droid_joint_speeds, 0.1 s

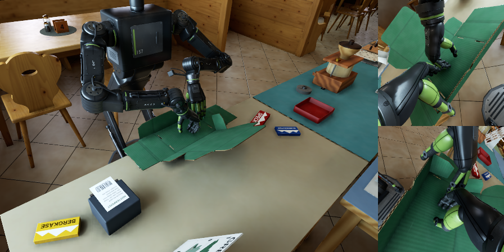R joints 67 29 -87 98 81 -57 -19, 400 -10 801, -7 -13 -99, 8 99 -13, 32, tips 15 24 124, 21 71 126, 4 70 125, -12 71 121, -28 73 109. L joints 41 38 -66 134 28 -91 57, 343 74 838, -8 3 -100, -93 36 9, 96, tips 16 16 122, 21 -106 124, 4 -106 126, -13 -107 122, -28 -104 102. Torso joints 398. Base. Camera 1067 -601 1517, -58 53 -62, 64 77 6

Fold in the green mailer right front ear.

[0.00, 0.00, 0.00, 0.00, 0.00, 0.00, -0.01, 0.49, 0.000, 0.000, 0.000, 0.000, 0.000, 0.000, 0.000, 0.000, 0.000, 0.000, 0.000, 0.000, 0.000, 0.000, 0.000, -0.28, 0.03, -0.18, -0.11, -0.38, 0.25, 0.03, 0.00, 0.000, 0.000, 0.000, 0.000, 0.000, 0.000, 0.000, 0.000, 0.000, 0.000, 0.000, 0.000, 0.000, 0.000, 0.000, 0.000, 0.000, 0.000, 0.00]
